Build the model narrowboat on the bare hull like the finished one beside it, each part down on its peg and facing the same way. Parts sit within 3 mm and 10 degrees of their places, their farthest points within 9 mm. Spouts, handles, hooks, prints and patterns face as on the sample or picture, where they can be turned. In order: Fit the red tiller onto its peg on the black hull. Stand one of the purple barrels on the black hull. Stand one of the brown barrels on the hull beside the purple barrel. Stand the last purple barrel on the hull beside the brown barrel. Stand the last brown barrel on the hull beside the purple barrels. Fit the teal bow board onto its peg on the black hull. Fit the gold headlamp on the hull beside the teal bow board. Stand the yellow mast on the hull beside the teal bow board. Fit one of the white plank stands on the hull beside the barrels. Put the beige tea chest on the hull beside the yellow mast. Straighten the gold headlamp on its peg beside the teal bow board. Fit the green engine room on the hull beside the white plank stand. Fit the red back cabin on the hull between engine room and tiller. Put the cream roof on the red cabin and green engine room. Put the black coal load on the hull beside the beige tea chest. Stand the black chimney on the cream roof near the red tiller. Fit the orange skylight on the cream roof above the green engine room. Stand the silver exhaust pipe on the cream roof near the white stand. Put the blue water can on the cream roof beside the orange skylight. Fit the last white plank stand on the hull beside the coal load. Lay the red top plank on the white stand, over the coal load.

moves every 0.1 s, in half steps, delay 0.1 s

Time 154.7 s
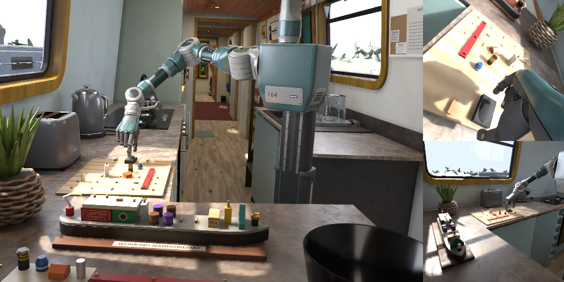C512 R428592611501600498493498400045t515506624i515588626m506544574r490540566l479539559e482495671

R495522488500496500500
R494528490
R500526496
R503516499
hold
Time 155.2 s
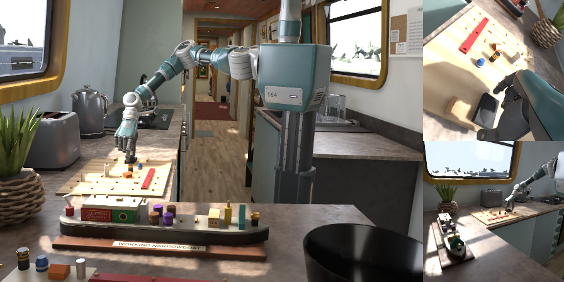C512 R427597610501600498495498400045t515506624i515588626m506544574r490540566l479539559e479498669

hold
hold
Rt500507500i500496499
Rt500512500i500491499
Ri500489500
Rt500504500i500496500
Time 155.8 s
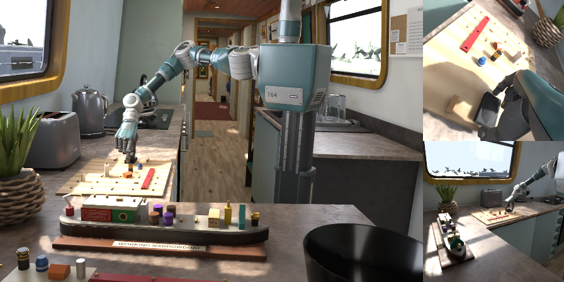C512 R427598610501600498495498400037t515512624i515583625m506544574r490540566l479539559e479498669

Rt501506500i501493500m500500497r500500497l500500498
Rt501509499i501491499
Rm500500497r500500497l501500497
Rt501511499i501490499m500500497r500500497
Rt500511499m500500497r500500497l501500498
